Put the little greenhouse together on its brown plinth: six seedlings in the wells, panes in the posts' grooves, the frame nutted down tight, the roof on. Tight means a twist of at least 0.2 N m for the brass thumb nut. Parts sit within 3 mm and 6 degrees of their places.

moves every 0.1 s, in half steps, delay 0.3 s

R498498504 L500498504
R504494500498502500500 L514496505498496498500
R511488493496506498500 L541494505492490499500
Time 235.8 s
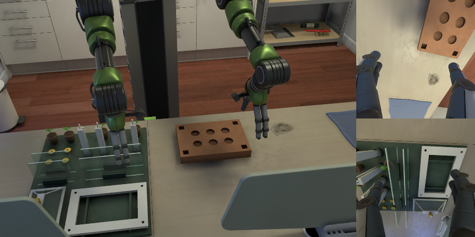C539 R449674434500600500524500403126t500425646i512574647m488574647e434588496 L557674460500600500476500597126t500575645i512426647m488426647e541588522

R519482484492510497500 L569492511488484497500
R522480478490514495500 L591490515484480495500
R522478476488516495500 L606488524481478493500
R520478474488518495500 L617486531479474492500
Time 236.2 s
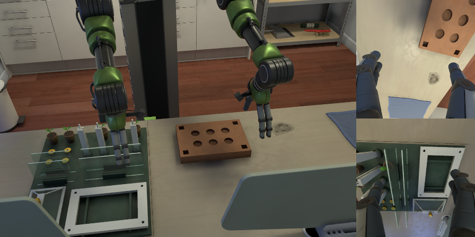C539 R451673432501600498521498402126t500425646i512574647m488574647e434587496 L562673460501600497471504596126t500575645i512426647m488426647e543589525

R514478475488518495500 L624484540479472490500
R508478475487520493500 L624482548479472490500
R502478476487520493500 L621480557479472488500
R496478476487522493500 L618480565481472487500
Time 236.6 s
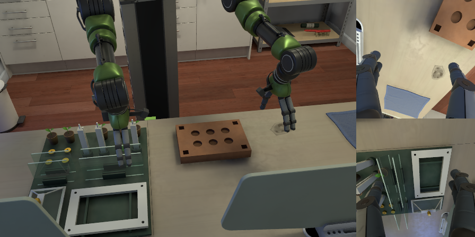C539 R454669427503600491511491401126t500425646i512574647m488574647e434587496 L582671464506599486458516590126t500575645i512426647m488426647e550595534

R492478477489522493500 L610480575483470487500
R488478477489522493500 L607480584483470485500
R482480477489522493500 L600480590483470485500
R478480478489522493500 L594478597485472485500
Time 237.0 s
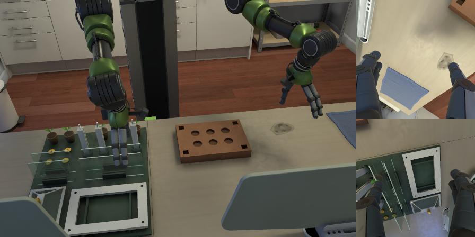C539 R455666422505598483498483401126t500425646i512574647m488574647e432589497 L603668474516596476445529579126t500575645i512426647m488426647e554600545

R474480480487524493500 L585480606487472485500
R470478480487524493500 L577482610487472485500
R467478483489524493500 L566484617489470485500
R463478483489524493500 L556486624489470487500
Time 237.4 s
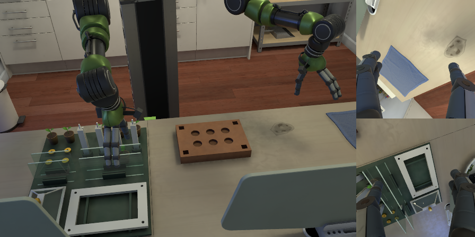C539 R452662418506597477484478404126t500425646i512574647m488574647e429591499 L620665490528592471436540565126t500575645i512426647m488426647e555605557

R459478485489524491500 L544492629491470487500
R455480488489526491500 L533498632493470489500
R451478490489526491500 L516508629495472490500
R449478492489526493500 L500518626498474494500
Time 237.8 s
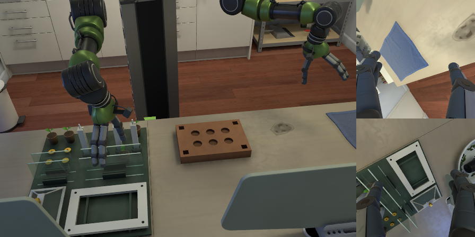C539 R446659415507595470469473409126t500425646i512574647m488574647e426594501 L631663511540587471429550550126t500575645i512426647m488426647e550609569

R445476494489526493500 L479534618500476498500
R444476496489526493500 L463550609502480502500
R442476501489526493500 L445566593505484508500
R440474503489526493500 L432578578507488511500
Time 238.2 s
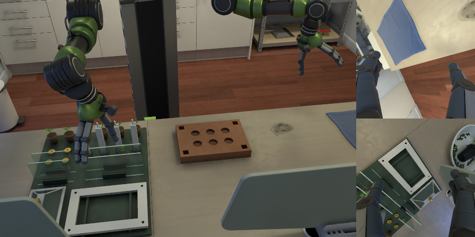C539 R438655413506593463454469417126t500425646i512574647m488574647e421597505 L632665533548585476424553537126t500575645i512426647m488426647e542613578

R438474505489526491500 L421588561507492515500
R434474507489528491500 L413592547507496517500
R433474511487528491500 L409594535510500519500
R431472516487528493500 L406594530510504521500
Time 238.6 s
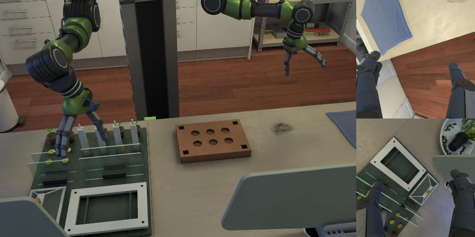C539 R427651412504590456441467427126t500425646i512574647m488574647e417600510 L622678547544588482418548533126t500575645i512426647m488426647e532614584

R431470520487526493500 L402592526510506523500
R432470524489526493500 L399588522510508523500
R430468528489528493500 L397586522510508523500
R430468532489528493500 L395582522510510523500
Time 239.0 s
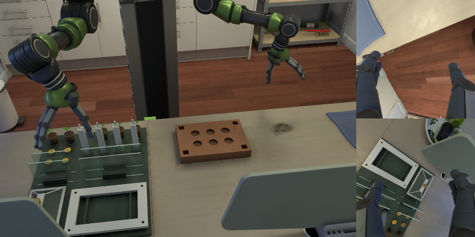C539 R416646414500586450428465440126t500425646i512574647m488574647e413604517 L606695552533593486414536536126t500575645i512426647m488426647e526615586

R431466536487528493500 L394578525512510525500
R431464538487528493500 L390576527512510525500
R431464544487528493500 L390572531512512525500
R432462548487528493500 L388568535512512525500
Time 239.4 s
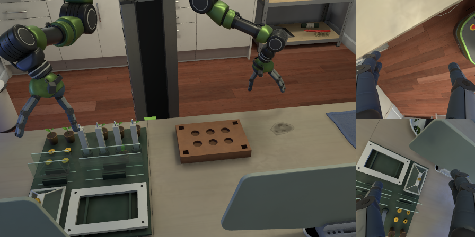C539 R404641419496583445418466455126t500425646i512574647m488574647e410607524 L587709556519598491412521542126t500575645i512426647m488426647e522615588

R432460552487528493500 L387562539512512525500
R434460553488528495500 L387558543514514525500
R437458559488528495500 L386554549514514525500
R441456563486528495500 L388550553516514525500
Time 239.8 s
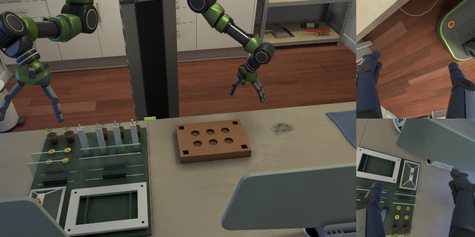C539 R392634426490579440410467472126t500425646i512574647m488574647e409610533 L568722561504600498413505549126t500575645i512426647m488426647e521614589

R443454567486528495500 L388544559516514525500
R445454569486528495500 L391538563516516525500
R449454570488526495500 L395530567516514523500
R454454572488526495500 L405524566516514521500
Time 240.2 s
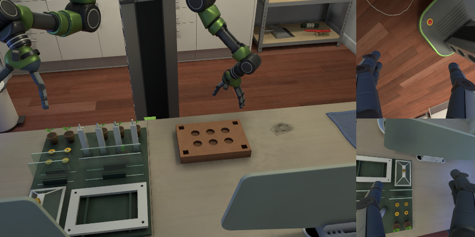C539 R381627436482575436406468490126t500425646i512574647m488574647e409612542 L548731570490599507418488556126t500575645i512426647m488426647e520614590

R461456567488524497500 L417518561514512519500
R469462561490522497500 L430514556513512517500
R479472544492514499500 L449508542509508511500
R488484525
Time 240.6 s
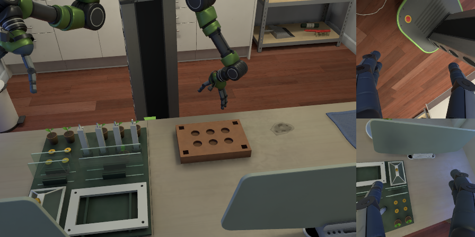C539 R372619448474570434405471507126t500425646i512574647m488574647e412614551 L531735581479596518426472561126t500575645i512426647m488426647e520614591

hold
R498498502500502500500 L498500502500500502500
hold
L500500502
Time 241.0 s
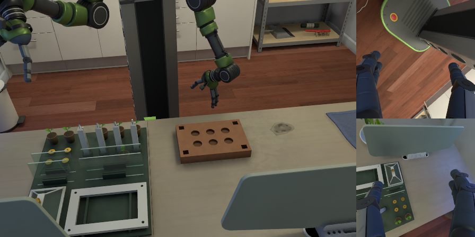C539 R369616453470568433405472513126t500425646i512574647m488574647e414614554 L524736587475594522429467562126t500575645i512426647m488426647e520614591

B499501502
B496507511
B490518527
R507494508 B483529544
